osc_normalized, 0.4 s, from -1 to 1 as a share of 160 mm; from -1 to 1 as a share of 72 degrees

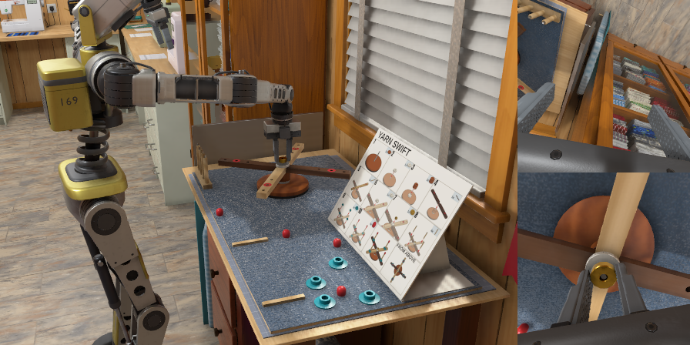R 553 -102 116, 0 0 -100, 97 -25 0, 28. L 324 340 437, 26 0 -97, 0 100 0, 110. Base. Camera -227 -1614 778, 38 84 -39, 90 -43 -2

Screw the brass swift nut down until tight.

[0.001, 0.002, 0.000, 0.003, 0.000, -0.621, 1.00, 0.000, 0.000, 0.000, 0.000, 0.000, 0.000, -1.00, 0.000, 0.000, 0.000]
